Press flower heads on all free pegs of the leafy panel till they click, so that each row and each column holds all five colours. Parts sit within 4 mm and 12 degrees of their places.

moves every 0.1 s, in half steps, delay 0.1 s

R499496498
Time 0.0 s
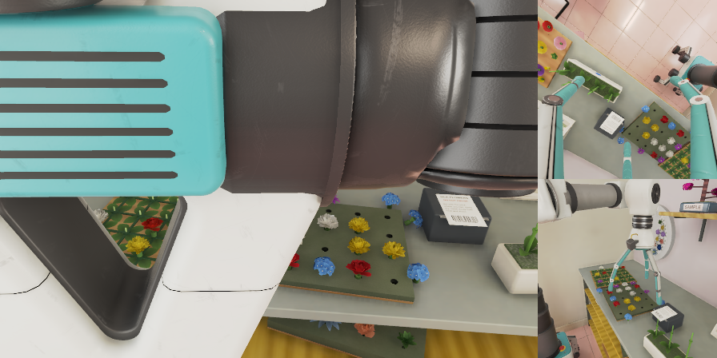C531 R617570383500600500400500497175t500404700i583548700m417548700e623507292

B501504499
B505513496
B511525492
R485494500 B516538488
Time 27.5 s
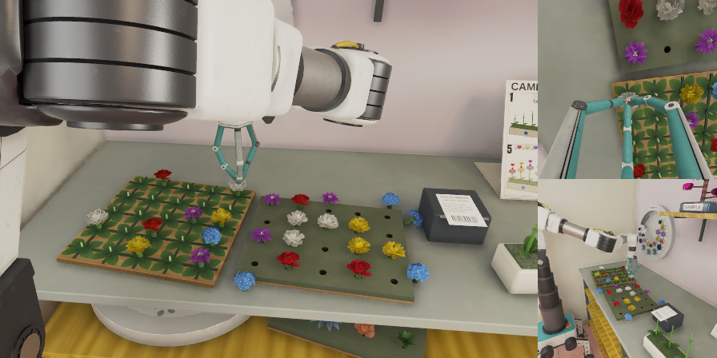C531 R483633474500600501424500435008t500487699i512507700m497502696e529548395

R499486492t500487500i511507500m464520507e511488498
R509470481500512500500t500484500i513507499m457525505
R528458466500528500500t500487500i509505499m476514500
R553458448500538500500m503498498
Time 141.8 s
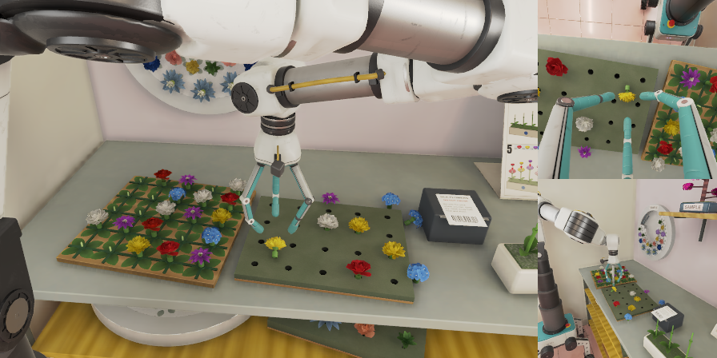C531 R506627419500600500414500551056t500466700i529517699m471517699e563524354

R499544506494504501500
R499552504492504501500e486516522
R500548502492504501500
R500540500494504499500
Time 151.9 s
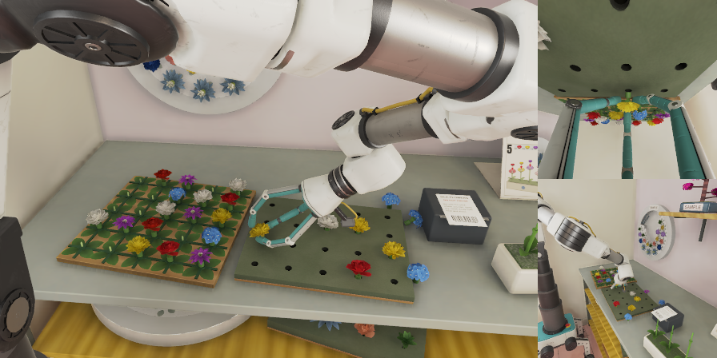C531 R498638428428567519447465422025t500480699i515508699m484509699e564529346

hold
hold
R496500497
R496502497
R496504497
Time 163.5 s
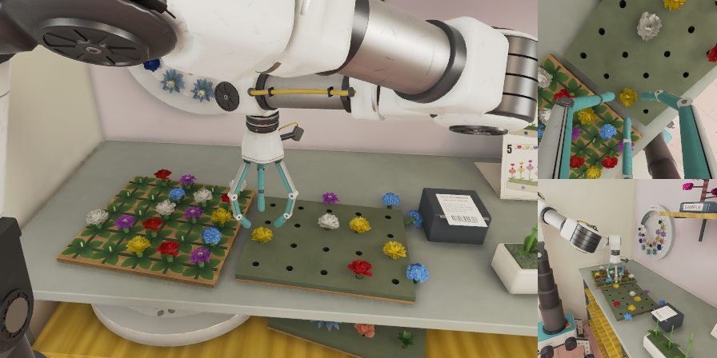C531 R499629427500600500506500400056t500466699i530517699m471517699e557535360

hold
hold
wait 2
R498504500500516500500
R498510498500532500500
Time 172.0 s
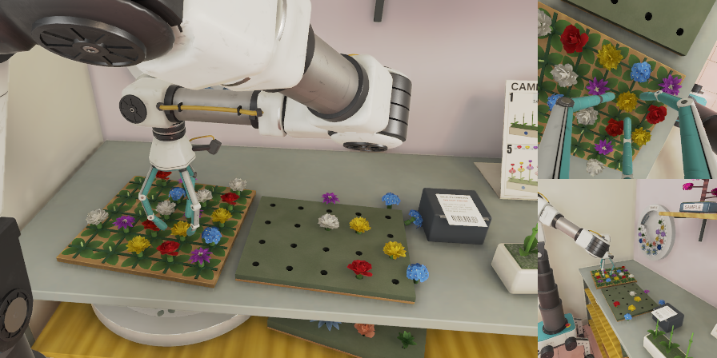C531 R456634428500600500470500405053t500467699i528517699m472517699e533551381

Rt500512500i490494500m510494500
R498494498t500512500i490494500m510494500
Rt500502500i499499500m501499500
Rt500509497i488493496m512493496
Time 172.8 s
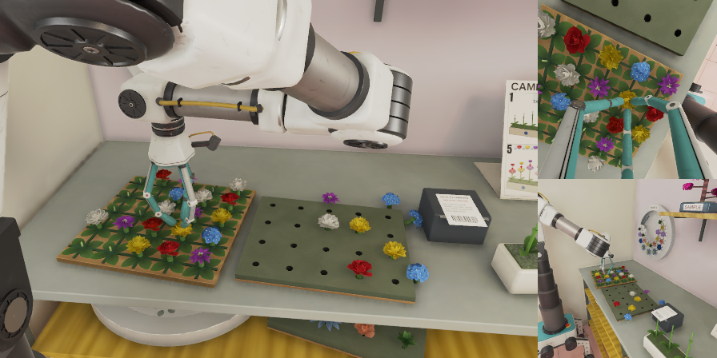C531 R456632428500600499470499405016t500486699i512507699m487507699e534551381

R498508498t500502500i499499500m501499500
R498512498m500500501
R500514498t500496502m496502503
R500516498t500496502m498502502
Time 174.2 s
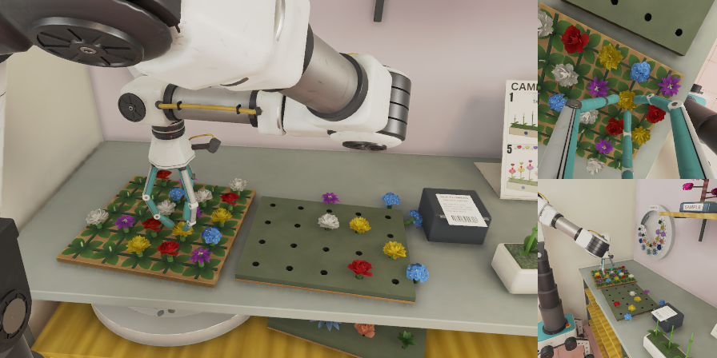C531 R457633428500600499470500405037t500471701i521512701m482511699e534551381

R588460508500502500500t500501499i502501499m493504500
R610474511i495498500
R623486516500502500500i495498500
R627494516500502500500t500501500
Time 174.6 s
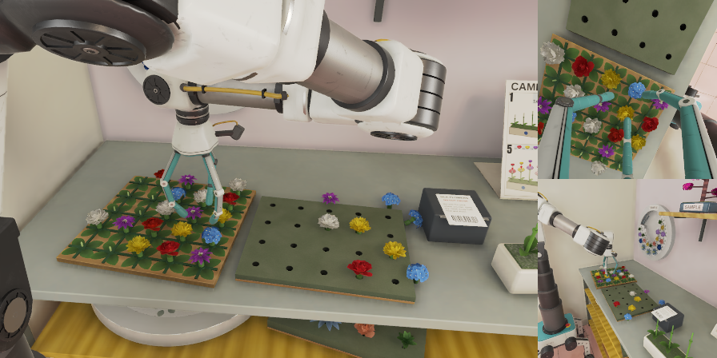C531 R470627430500600500469500405058t500465700i532518700m471517699e543544376

R627496516
R627498514500502500500
R627498514
R627498516500502498500
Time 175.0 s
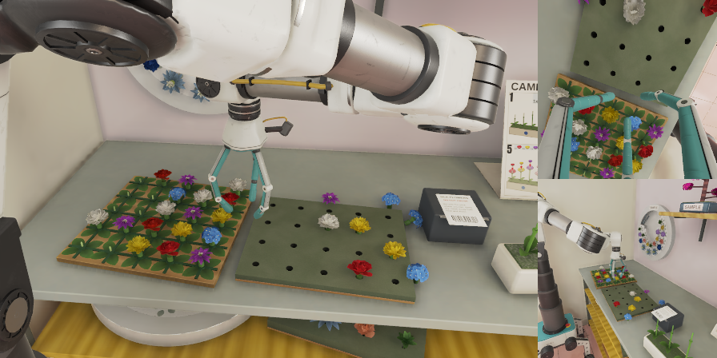C531 R493626433499600499468499405056t500466700i530518700m471517699e553538366

R627498516500504498500
R625498516
R617502513e523472469
R608508511e516480476
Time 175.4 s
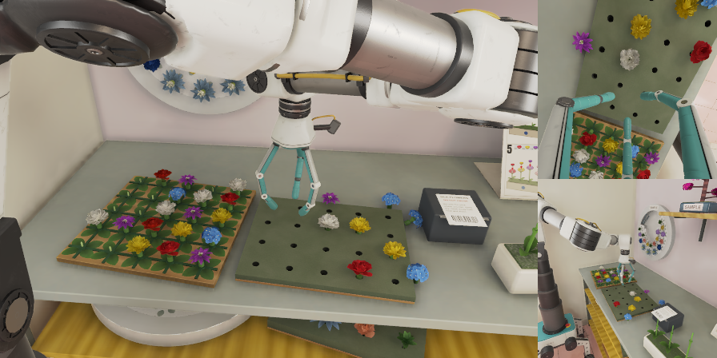C531 R517626436500600499466499406056t500466700i530518700m471517699e559532358

R584516509500502500500e508490487
R556520507e503498492
R530518503
R512512500502502498500
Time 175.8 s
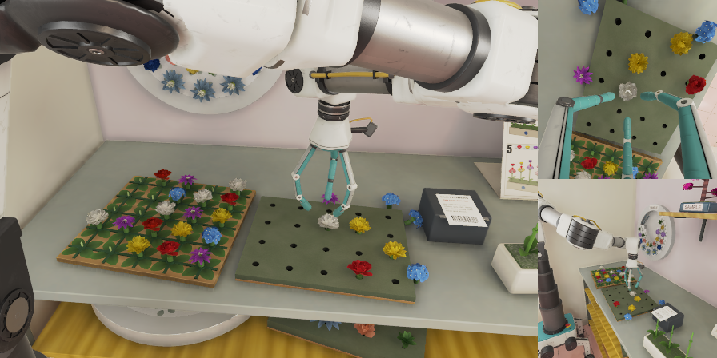C531 R533629438499600499465499406056t500466700i530518700m471517699e561530355

hold
hold
R498498498
hold
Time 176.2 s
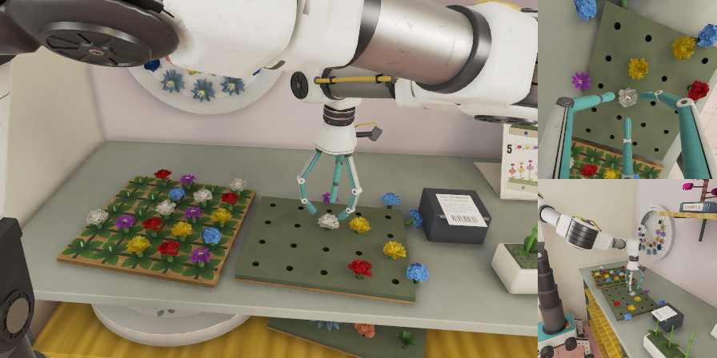C531 R535631439500600500465500406056t500466700i530518700m471517699e561530355

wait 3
R498508498500502500500
R498520498500506500500
R498530498500508500500
R498534500500508500500
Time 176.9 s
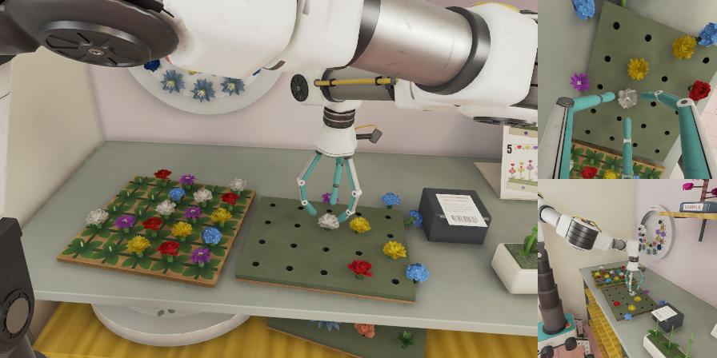C531 R535633439500600500463500407056t500466700i530518700m471517699e561531355

R498532500
R498528498
R498516498
hold
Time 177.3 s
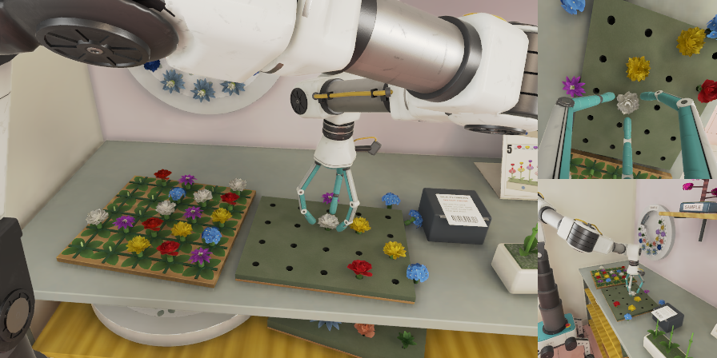C531 R535639439499600500460499408056t500466700i530518700m471517699e560533356

hold
Rt500503500i498498500m502499500
Rt500502500i497498499m503498500
Rt500502500i498498500m502499500
hold
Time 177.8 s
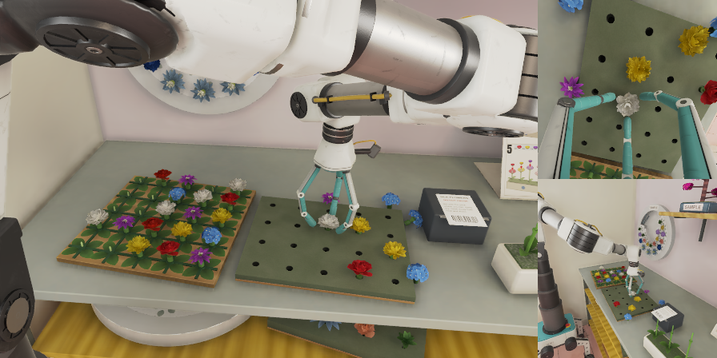C531 R535640439499600500460500408052t500468700i528516700m472516699e559534356

Rt500502500i499499500m501499500
Ri497499499m503498499
Rt500502500i497499500m502499500
Rt500502500i497498500m502499500
hold
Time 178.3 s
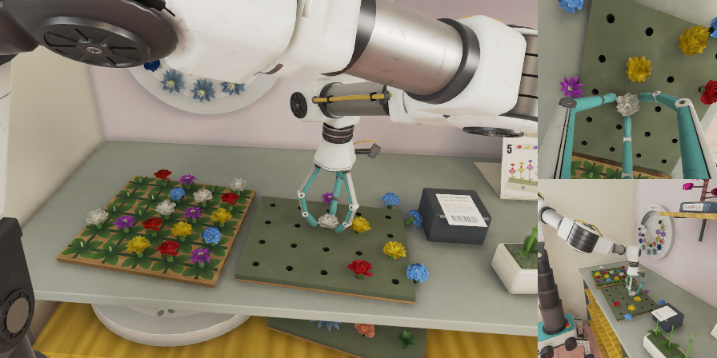C531 R535640439499600500460500408048t500469700i526515699m474515699e559534356

hold
Ri498499499
hold
hold
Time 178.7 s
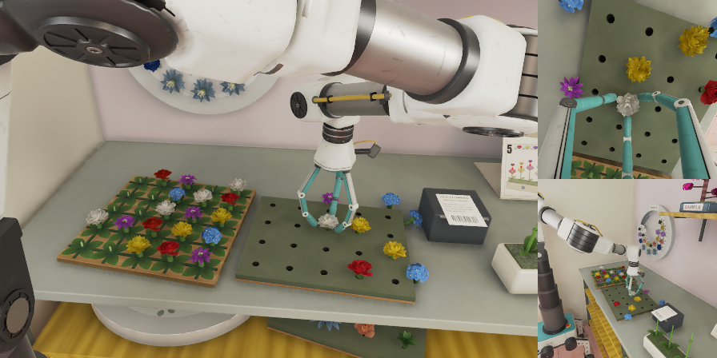C531 R535640439499600500460500408047t500470700i526515700m474515699e559534356

R496486499
R496472499
R498446500
R494426497
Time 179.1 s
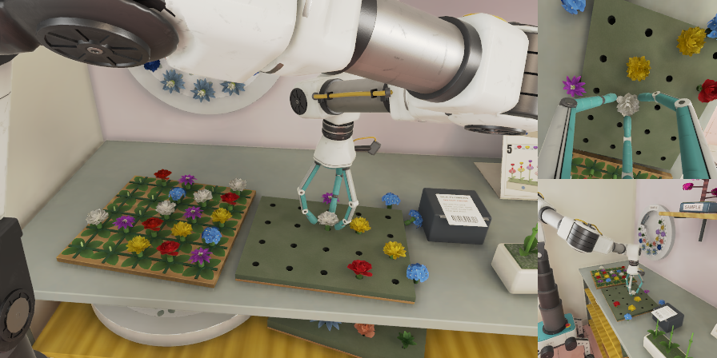C531 R535638439499600500460500408047t500470700i525515699m474515699e560533356

R475406494500502500500
R449400490
R417416485498504500500m502499499
R392444481i498500500
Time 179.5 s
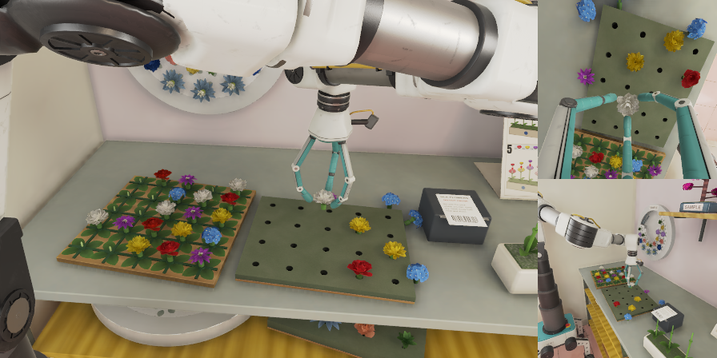C531 R530622438500600500459500409046t500470700i525515699m474515699e562528354

R374472478
R368488477500502500500e478518537
R366496474500504500500e473524540
R366498476e468526546
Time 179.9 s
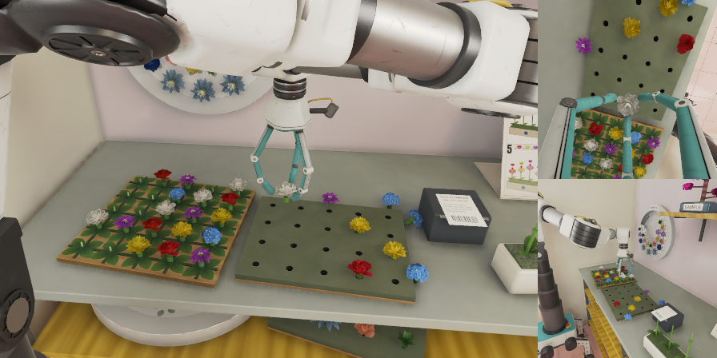C531 R508617434500600500458500409046t500470700i525515699m475515699e560530359

R366500476i498499499
R368498477500502502500
R366498476500504502500
R368498477i499499500
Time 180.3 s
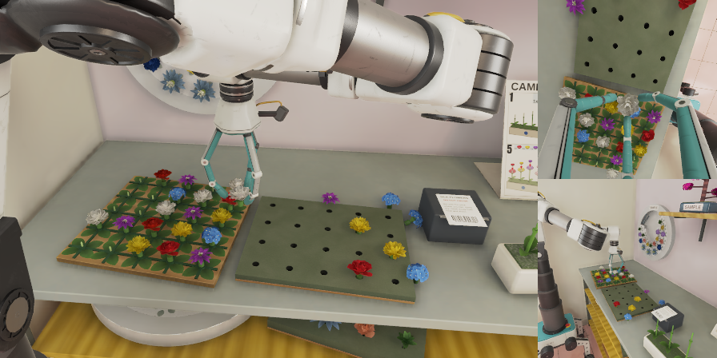C531 R485617430500600500456500410046t500470700i525515699m475515699e553535368

R366498475t500501499
R366498476500502500500
R366498476500504500500
R368498477
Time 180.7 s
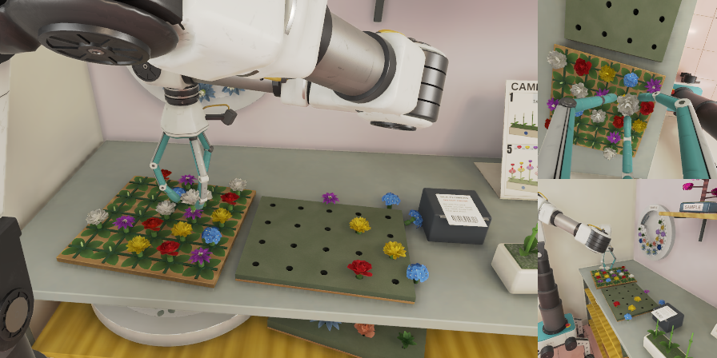C531 R461617427500600500454500411046t500471699i525515699m475515699e541543379

R368498477500504500500
R368496477
R376496476i498499500
R388498480500502500500
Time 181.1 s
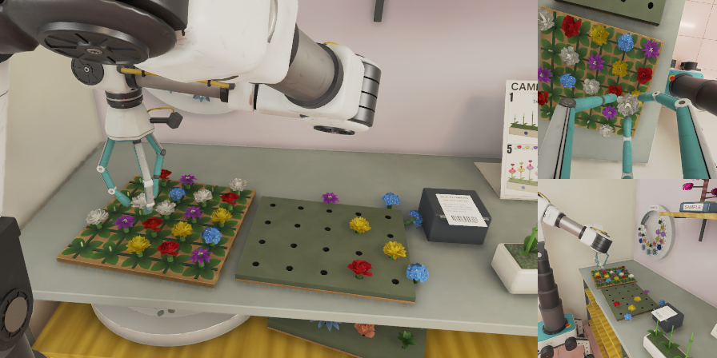C531 R437617423500600499453499412046t500471699i525515699m475515699e525549389

R409498483
R431498487502504500500
R457498491
R477498494
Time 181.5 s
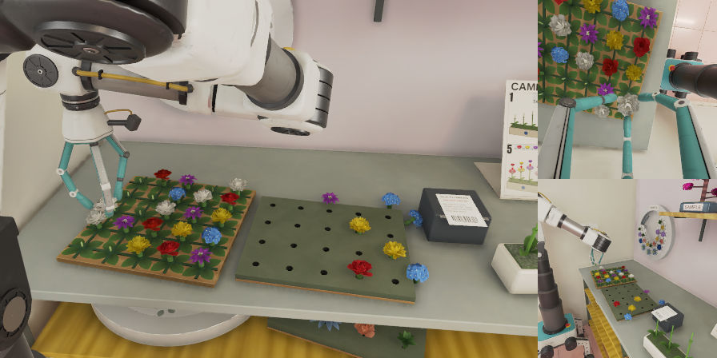C531 R422617420500600500451500413046t500471699i525515700m475515699e510553396

R488498496
hold
hold
hold
hold
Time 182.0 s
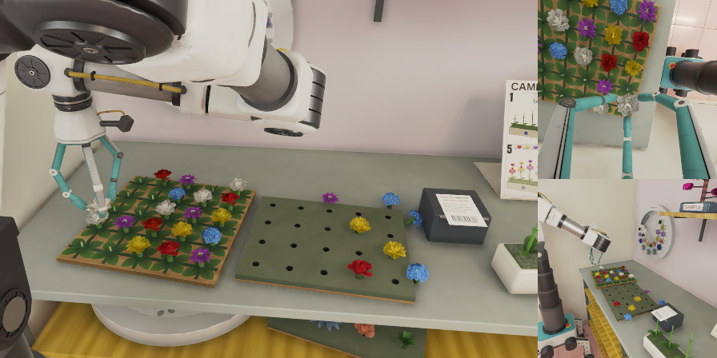C531 R420617420500600500451500413046t500471699i525515700m475515699e508554396

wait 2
R500516498
R500538498
R500562498
R498574500
